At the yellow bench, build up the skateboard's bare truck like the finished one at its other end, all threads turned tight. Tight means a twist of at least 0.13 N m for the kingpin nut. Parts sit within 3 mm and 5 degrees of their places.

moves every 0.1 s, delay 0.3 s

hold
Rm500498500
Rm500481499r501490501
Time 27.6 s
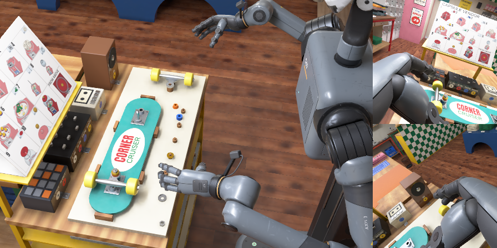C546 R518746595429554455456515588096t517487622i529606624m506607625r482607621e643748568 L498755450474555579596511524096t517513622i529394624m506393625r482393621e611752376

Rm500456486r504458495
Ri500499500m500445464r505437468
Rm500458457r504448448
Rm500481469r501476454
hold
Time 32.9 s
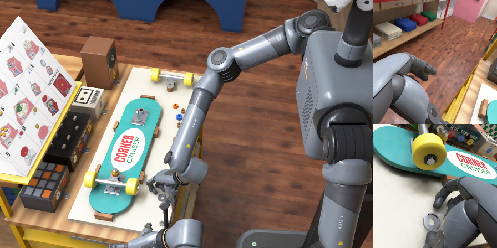C546 R481824474492599488427503568024t517519608i526574609m506544575r487540567e531729534 L463788413466570563580486559096t517513622i529394623m506393625r482393621e587757380

R501502500
R500500500i500500501
hold
hold
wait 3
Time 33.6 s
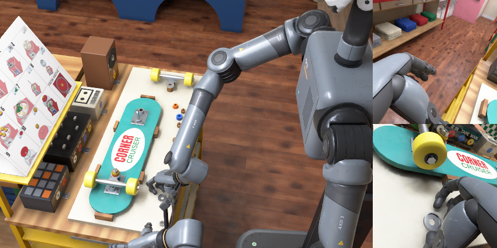C546 R481824475492599488427503568024t517519608i526574609m506544575r487540567e532729533 L463788413466570563580486559096t517513622i529394623m506393625r482393621e587757380

Rt500503500i500497501
R501501499t500505500i500495500
hold
R501501499t500503500i500495500
Rt500502500i500495500
Ri500495500
Rt500502500i500495500
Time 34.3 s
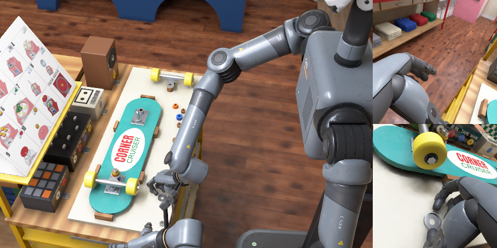C546 R481824474492599488427503568017t517523608i526569609m506544575r487540567e532729533 L463788413466570563580486559096t517513622i529394623m506393625r482393621e587757380

Rt500499500i500499500
Rt500501499i500498499m500500499r500500499
Rt500503499i500497499m500500497r500500497
Rt501504499i500496499
Rt500504499m500500497r500500497
Rm500500497r500500497
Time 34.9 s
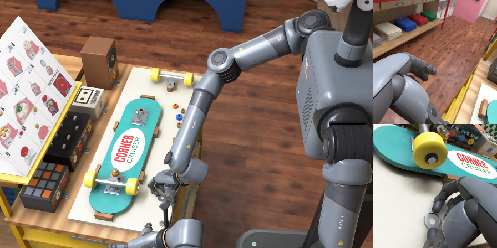C546 R481824474492599488427503568014t517524608i526565609m506544575r487540567e532729533 L463788413466570563580486559096t517513622i529394623m506393625r482393621e587757380

Rm500500497
Ri500496498r500501498
hold
Rt501504499i500494498m500500498r500501498
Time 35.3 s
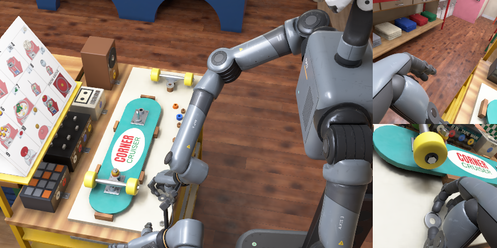C546 R482824474492599487427503568013t517525608i526565609m506544571r487540563e532729533 L464788413466570563580486559096t517513622i529394623m506393625r482393621e587757380

R500500501
R500496500t501505498i499493497m500500497r500501498
R500490501
R499482503t501507497i499492496m500500497r500501498
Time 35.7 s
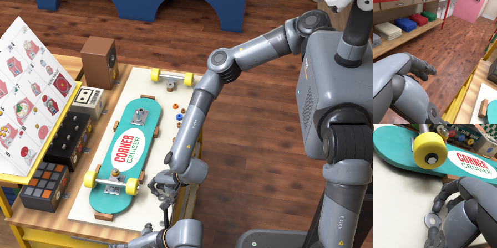C546 R481824474492599488427503568012t517526608i526565609m506544569r487541561e532729533 L464788413466570563580486559096t517513622i529394623m506393625r482393621e587757380

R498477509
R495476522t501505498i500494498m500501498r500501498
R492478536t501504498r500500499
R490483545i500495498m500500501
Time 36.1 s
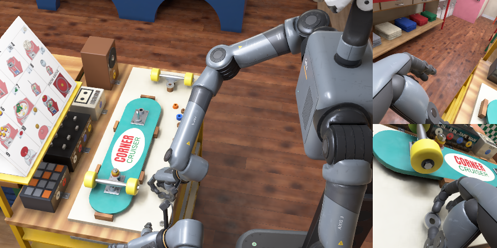C546 R481820475492599488427503568012t517526608i526565609m506544566r487542559e530727536 L463788413466570563580486559096t517513622i529394623m506393625r482393621e587757380

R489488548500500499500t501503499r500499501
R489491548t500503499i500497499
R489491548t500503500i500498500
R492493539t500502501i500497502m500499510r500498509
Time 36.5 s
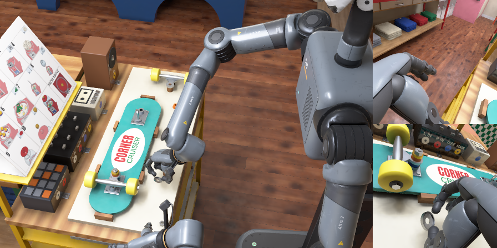C546 R478811489492599488427503568009t517528607i525562608m506545564r486543557e529719549 L463788413466570563580486559096t517513622i529394623m506393625r482393621e587757380

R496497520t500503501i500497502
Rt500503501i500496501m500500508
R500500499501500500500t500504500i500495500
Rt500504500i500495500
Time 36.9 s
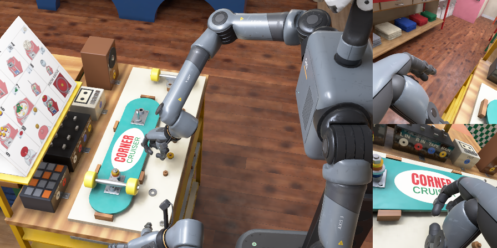C546 R474807508493599487427503568003t518531607i525558608m506544567r487541560e532712564 L463788413466570563580486559096t517513622i529394623m506393625r482393621e587757380

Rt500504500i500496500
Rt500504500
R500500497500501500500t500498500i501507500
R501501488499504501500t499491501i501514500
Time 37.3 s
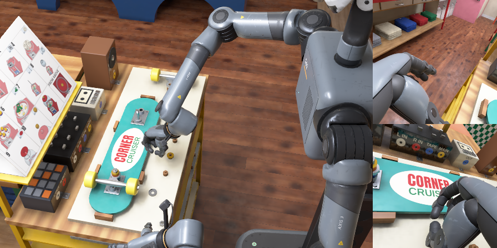C546 R473807509493599488427503568000t518535608i524553609m506544575r487540566e533712564 L463788413466570563580486559096t517513622i529394623m506393625r482393621e587757380

R502503476498508502500t500485501i502518500
R502505465497511503500t500484501i502516500
R502506459496513504500t500489500
R503507461496515504500t500495499
